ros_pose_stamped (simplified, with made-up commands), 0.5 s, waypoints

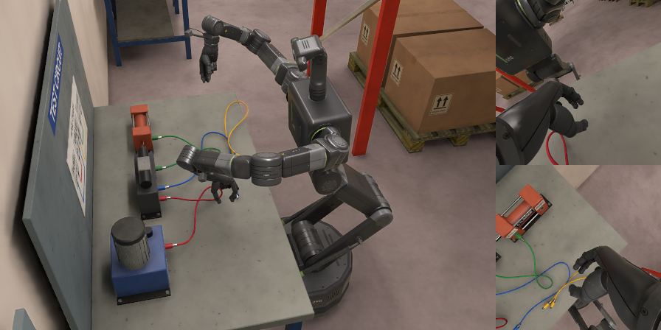R 389 -352 1114, 4 68 -73, 19 -72 -67, 31, tips 15 24 124, 24 70 126, 6 70 125, -10 40 66, -21 39 59. L 423 219 957, -5 20 -98, 99 10 -3, 31, tips 14 -24 125, 23 -70 126, 7 -70 126, -10 -40 66, -22 -39 60. Base. Camera 636 1456 2264, -17 -72 -67, -97 22 1
right_pose: {position: {x: 0.3886, y: -0.3521, z: 1.1142}, orientation: {x: -0.926, y: -0.081, z: -0.052, w: 0.365}}
right_gripper: {position: 0.0310}
right_thumb: {thumb_x: 0.0149, thumb_y: 0.0239, thumb_z: 0.1241}
right_index: {index_x: 0.0237, index_y: 0.0701, index_z: 0.1257}
right_middle: {middle_x: 0.0061, middle_y: 0.0696, middle_z: 0.1253}
right_ring: {ring_x: -0.0096, ring_y: 0.0402, ring_z: 0.0659}
right_little: {little_x: -0.0213, little_y: 0.0389, little_z: 0.0593}
left_pose: {position: {x: 0.4231, y: 0.2192, z: 0.9569}, orientation: {x: -0.668, y: -0.737, z: -0.058, w: 0.085}}
left_gripper: {position: 0.0309}
left_thumb: {thumb_x: 0.0145, thumb_y: -0.0241, thumb_z: 0.1246}
left_index: {index_x: 0.0231, index_y: -0.0701, index_z: 0.1259}
left_middle: {middle_x: 0.0066, middle_y: -0.0699, middle_z: 0.1258}
left_ring: {ring_x: -0.0098, ring_y: -0.0404, ring_z: 0.0659}
left_little: {little_x: -0.0215, little_y: -0.0392, little_z: 0.0597}
base: {forward: 0.0000, left: 0.0000, turn_left: 0.000}

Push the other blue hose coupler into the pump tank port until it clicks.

right_pose: {position: {x: 0.3878, y: -0.3572, z: 1.1128}, orientation: {x: -0.928, y: -0.077, z: -0.056, w: 0.361}}
right_gripper: {position: 0.0317}
right_thumb: {thumb_x: 0.0150, thumb_y: 0.0232, thumb_z: 0.1241}
right_index: {index_x: 0.0232, index_y: 0.0699, index_z: 0.1257}
right_middle: {middle_x: 0.0055, middle_y: 0.0693, middle_z: 0.1253}
right_little: {little_x: -0.0209, little_y: 0.0390, little_z: 0.0589}
left_pose: {position: {x: 0.4226, y: 0.2151, z: 0.9587}, orientation: {x: -0.668, y: -0.736, z: -0.060, w: 0.086}}
left_thumb: {thumb_x: 0.0145, thumb_y: -0.0235, thumb_z: 0.1246}
left_index: {index_x: 0.0228, index_y: -0.0697, index_z: 0.1258}
left_middle: {middle_x: 0.0066, middle_y: -0.0700, middle_z: 0.1257}
left_ring: {ring_x: -0.0098, ring_y: -0.0406, ring_z: 0.0659}
left_little: {little_x: -0.0214, little_y: -0.0392, little_z: 0.0598}
base: {forward: -0.0474, left: -0.1122, turn_left: -0.004}
